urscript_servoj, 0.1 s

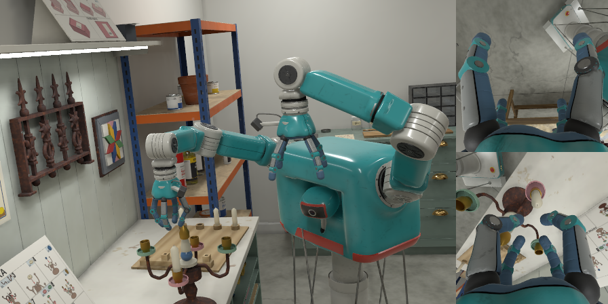R joints 111 24 -86 47 113 -97 88, 559 -72 320, -1 -2 -100, 73 -68 0, 35, tips 0 -24 123, 24 0 123, 0 24 123, -24 0 123. L joints 121 72 -74 91 -54 115 -35, 384 275 489, 0 0 -100, 0 -100 0, 126, tips 0 73 123, 73 0 123, 0 -73 123, -73 0 123. Torso joints 445. Base. Camera 1085 1179 774, -49 -85 -20, -85 51 -9
servoj([1.9368, 0.4255, -1.5042, 0.8120, 1.9720, -1.6942, 1.5315]) # right
rq_move(184) # right
set_thumb([0.000, -0.024, 0.123]) # right
set_index([0.024, 0.000, 0.123]) # right
set_middle([0.000, 0.024, 0.123]) # right
set_ring([-0.024, 0.000, 0.123]) # right
servoj([2.1195, 1.2507, -1.2923, 1.5918, -0.9495, 2.0092, -0.6178]) # left
rq_move(0) # left
set_thumb([0.000, 0.073, 0.123]) # left
set_index([0.073, 0.000, 0.123]) # left
set_middle([0.000, -0.073, 0.123]) # left
set_ring([-0.073, 0.000, 0.123]) # left
set_torso([0.445])
set_base([0.000, 0.000, 0.0000])

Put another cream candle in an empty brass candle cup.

servoj([1.9324, 0.6442, -1.5037, 1.1178, 1.9899, -1.6675, 1.6152]) # right
rq_move(183) # right
set_middle([0.000, 0.025, 0.123]) # right
servoj([2.1188, 1.2522, -1.2921, 1.5934, -0.9496, 2.0085, -0.6180]) # left
set_base([0.000, 0.000, 0.0004])
